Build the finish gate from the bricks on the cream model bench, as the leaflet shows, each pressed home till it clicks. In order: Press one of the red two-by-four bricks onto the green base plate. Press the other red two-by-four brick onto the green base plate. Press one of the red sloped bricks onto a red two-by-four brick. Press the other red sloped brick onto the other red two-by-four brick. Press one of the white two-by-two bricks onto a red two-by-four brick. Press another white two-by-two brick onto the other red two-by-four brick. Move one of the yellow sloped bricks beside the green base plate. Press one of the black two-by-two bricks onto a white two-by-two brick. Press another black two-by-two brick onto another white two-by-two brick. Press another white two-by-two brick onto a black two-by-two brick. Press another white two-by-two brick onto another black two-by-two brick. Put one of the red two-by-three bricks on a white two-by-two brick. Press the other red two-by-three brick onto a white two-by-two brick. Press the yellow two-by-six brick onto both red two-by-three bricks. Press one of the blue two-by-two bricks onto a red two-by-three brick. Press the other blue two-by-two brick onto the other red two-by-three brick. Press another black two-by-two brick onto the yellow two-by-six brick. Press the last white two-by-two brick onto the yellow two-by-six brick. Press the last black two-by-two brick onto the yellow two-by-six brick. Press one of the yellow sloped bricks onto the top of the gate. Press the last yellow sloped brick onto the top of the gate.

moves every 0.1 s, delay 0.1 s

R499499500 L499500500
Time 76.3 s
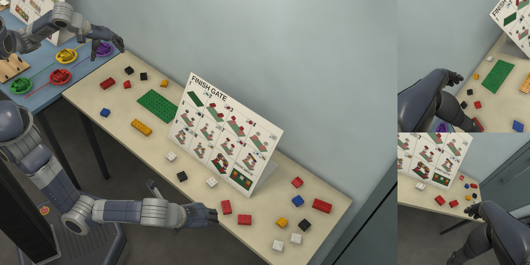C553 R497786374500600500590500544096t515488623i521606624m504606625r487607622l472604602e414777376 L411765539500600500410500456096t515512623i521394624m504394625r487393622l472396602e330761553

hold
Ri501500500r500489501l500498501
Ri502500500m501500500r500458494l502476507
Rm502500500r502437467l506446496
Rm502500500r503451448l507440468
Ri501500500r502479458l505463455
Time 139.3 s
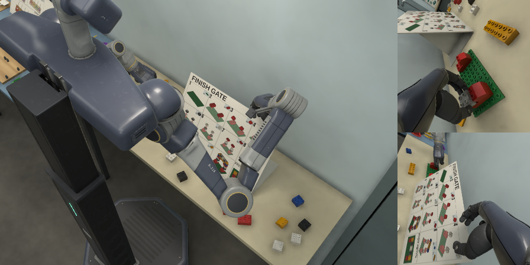C553 R551758451500600500470500595042t515518624i524575625m506575625r490540566l478539559e525752378 L446824547522594526424500565026t514474624i524433625m507433625r490457556l478458551e369773495

L501501497
L499500499
L497500501t503478493m499510496
L499500500
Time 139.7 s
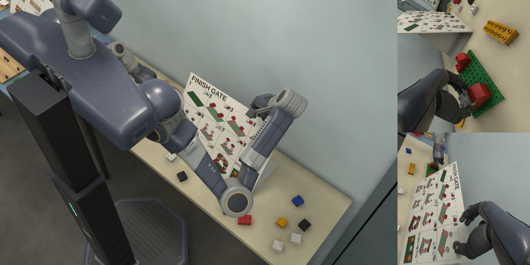C553 R551758451500600500470500595042t515518624i524575625m506575625r490540566l478539559e525752378 L446824547522594526424500565026t514474624i524433625m507433625r490457556l478458551e369773494

L501500497
L500500498
L497500501
L497501501
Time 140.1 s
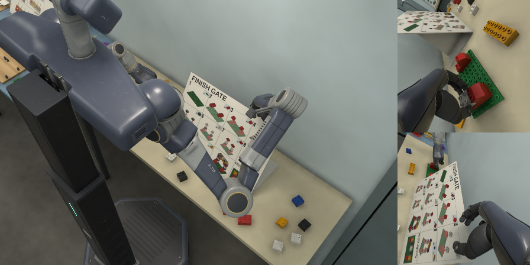C553 R551758451500600500470500595042t515518624i524575625m506575625r490540566l478539559e525752378 L446824546522594526424500565026t514474624i524433625m506433625r490457556l478458551e369773494

L499502500
L500505500
L500509499t503476492i499512496m499511496
Lt504472490i498514495m499513495
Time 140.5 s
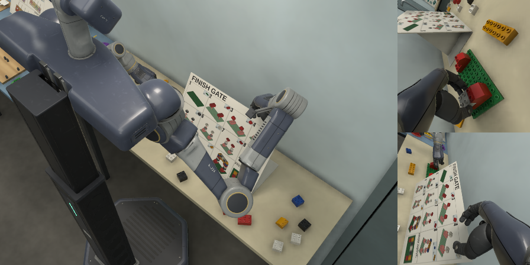C553 R550758451500600500470500595042t515518624i524575625m506575625r490540566l478539559e525752378 L446825546523594526424500565026t514475624i524434625m506433625r490457556l478458551e369773494

Lt504469489i498515496m500514495
L500505500t505469489i498514496m500513495
hold
L499506500
L500509500
L500511500t503476493i499511497m500510497
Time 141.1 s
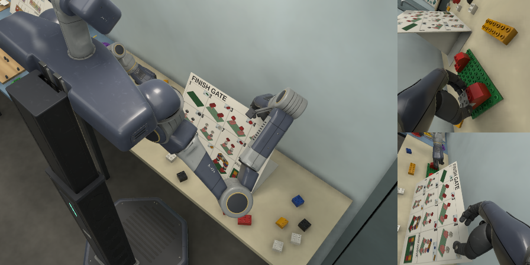C553 R550758451500600500470500595042t515518624i524575625m506575625r490540566l478539559e525752378 L446825546523594526424500565026t514475624i523434625m506434624r490457556l478458551e369773494

L500506500t501492498i500504499m500503499
L500501500499500501500t500501500i500499500m500499500e497498504
L500499500t501502500i500498500m500498500
L499498500t500502500i500496500m500497500
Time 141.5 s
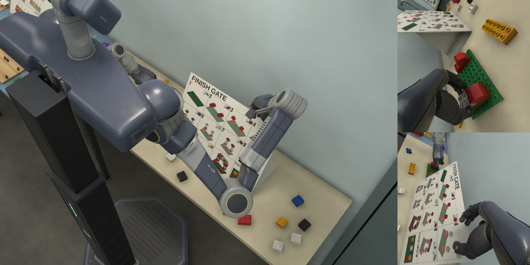C553 R551758451500600500470500595042t515518624i524575625m506575625r490540566l478539559e525752378 L446825546522594526424500565029t514477624i523433625m506433624r490457556l478458551e369773495

L499494500t500503500i500496500m500496500
L499490499t501505500i500494500m500494500r500502504l500502504
L499485499t501504500l500501503
L499480499i500496501m500496501r500502507l501502506
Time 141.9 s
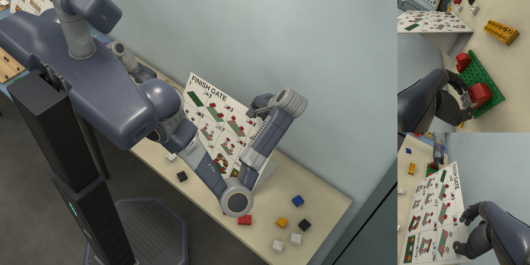C553 R551758451500600500470500595042t515518624i524575625m506575625r490540566l478539559e525752378 L446822546522594526424500565039t514481624i523427625m506427625r490458558l478460553e368772496

L502478494498502503500r500500504
L506478486496504505500i500499500r500500504l500500503
L511477475495504506500l500500502
L515476465495504507500r500500502
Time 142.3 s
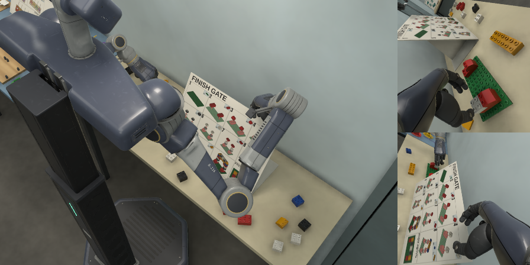C553 R551758452500600500470500595042t515518624i524575625m506575625r490540566l478539559e525752378 L448813542518596521426499568043t515482624i523425625m506424625r490459564l478461558e367771500

L518478458495504507500
L519481455495504506500r500501501l500500501
L520484453495504506500r500501501
L520488453496504506500
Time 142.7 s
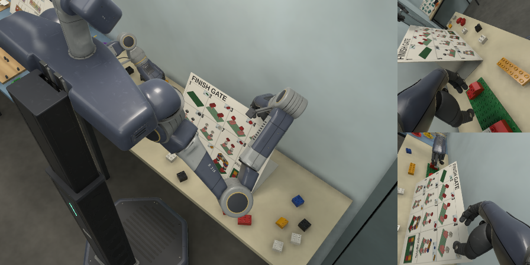C553 R551758451500600500470500595042t515518624i524575625m506575625r490540566l478539559e525752378 L456803523509599513431497572043t515482624i523425625m506424625r490460565l478461559e372771504

L521491453496504506500
L522495453495504507500l501500500
L523501454496503505500
L524506454497502503500
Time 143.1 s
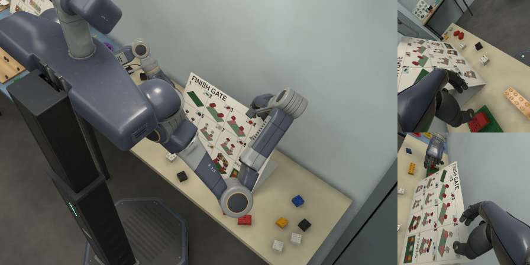C553 R551758451500600500470500595042t515518624i524575625m506575625r490540566l478539559e525752378 L465800505500600507435495576043t515482624i523425625m506424625r490460566l478461560e380773508

L525510455497501501500
L526512456
L527513458499499499500
L528513459499499498500
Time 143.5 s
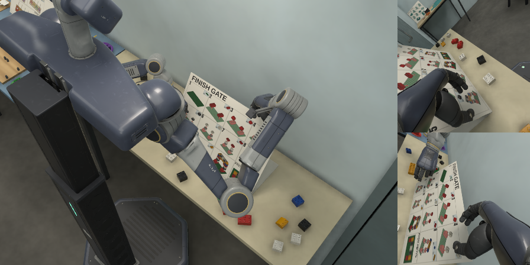C553 R551758451500600500470500595042t515518624i524575625m506575625r490540566l478539559e525752378 L478805482497600503437495577043t515482624i523425625m506424625r490460566l479461560e394775507

L528513459499500498500
L529513459499500498500
L529514460
L530514461499499498500e539491505
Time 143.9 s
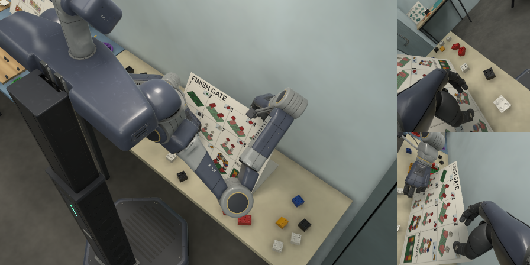C553 R551758451500600500470500595042t515518624i524575625m506575625r490540566l478539559e525752378 L489811466497600502437497577043t515482624i523425625m506424625r490460566l479461560e405774509

L530513460e541489501
L530513461499500498500e541489495
L528512464499500498500e538490490
L524511469e532490488
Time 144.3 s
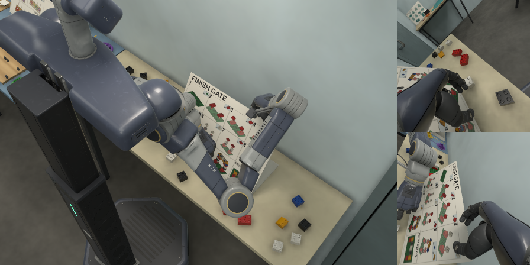C553 R551758451500600500470500595042t515518624i524575625m506575625r490540566l478539559e525752378 L505818446498600501437498577043t515482624i523425625m506424625r490460566l479461560e428768508

L519508476499499498500e524491489
L514505484
L507503492499500498500
hold
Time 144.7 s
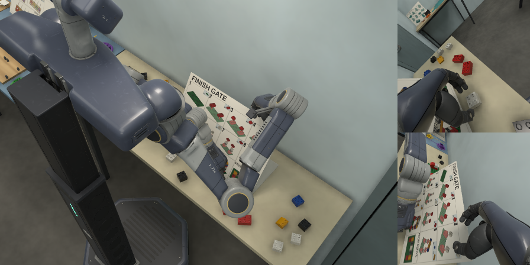C553 R551758451500600500470500595042t515518624i524575625m506575625r490540566l478539559e525752378 L512821436499600501436499577043t515482624i523425625m506424625r490460566l479461560e435765504

hold
hold
hold
hold
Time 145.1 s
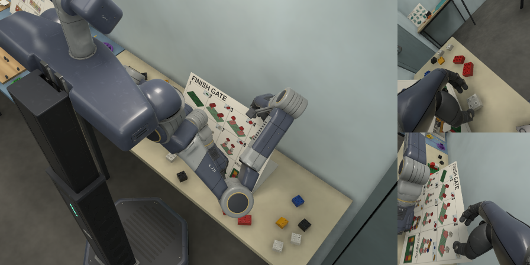C553 R551758451500600500470500595042t515518624i524575625m506575625r490540566l478539559e525752378 L513821436500600500436500577043t515482624i523425625m506424625r490460566l479461560e436766504

L499499501
hold
L499499501
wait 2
L499507500500499500500
L498514499
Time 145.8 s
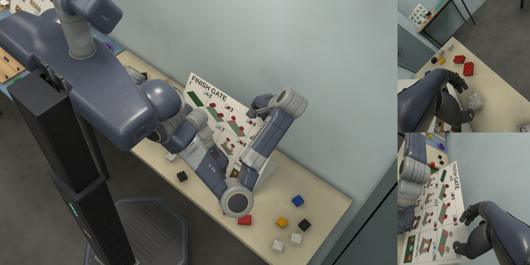C553 R551758451500600500470500595042t515518624i524575625m506575625r490540566l478539559e525752378 L513822436500600500436500577043t515482624i523425625m506424625r490460566l479461560e436766504

L498518499
L498519499t500496500i500504500m500504500
L498515500t500495500m500505500
L498510500i500504500m500505500
